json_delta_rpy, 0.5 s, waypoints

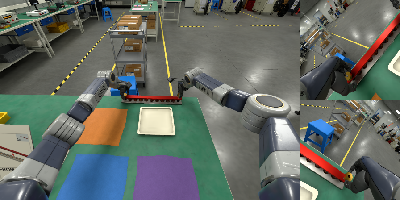R 747 -189 70, 0 0 -100, 100 -2 0, 13, tips 14 28 125, 15 66 125, 7 45 62, -10 43 56, -22 42 51. L 750 157 56, 0 0 -100, -94 34 0, 22, tips 15 -21 124, 15 -72 125, 6 -43 74, -10 -40 66, -22 -39 59. Base. Head 0 43. Camera 118 0 611, 73 0 -68, 0 -100 0

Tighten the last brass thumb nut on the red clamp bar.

{"right": {"position": {"x": -1.0, "y": 0.1, "z": -2.6}, "rotation": {"roll": -0.1, "pitch": 0.0, "yaw": 0.5}, "grip": 0.00, "thumb": {"thumb_x": 1.3, "thumb_y": 9.6, "thumb_z": -2.1}, "index": {"index_x": 0.8, "index_y": -10.0, "index_z": -2.3}, "middle": {"middle_x": 0.0, "middle_y": -0.7, "middle_z": 0.8}, "ring": {"ring_x": -0.1, "ring_y": 0.2, "ring_z": -0.4}, "little": {"little_x": 0.7, "little_y": -1.0, "little_z": 0.8}}, "left": {"position": {"x": 0.3, "y": -0.6, "z": 0.0}, "rotation": {"roll": 0.1, "pitch": 0.2, "yaw": 0.1}, "index": {"index_x": -0.1, "index_y": 0.3, "index_z": 0.0}, "middle": {"middle_x": 0.2, "middle_y": 0.1, "middle_z": -0.2}, "ring": {"ring_x": 0.0, "ring_y": -0.1, "ring_z": -0.4}, "little": {"little_x": 0.6, "little_y": -0.3, "little_z": -0.8}}, "base": {"forward": 0.2, "left": -0.1, "turn_left": 0.0}, "head": {"pan": 0.1, "tilt": 0.0}}
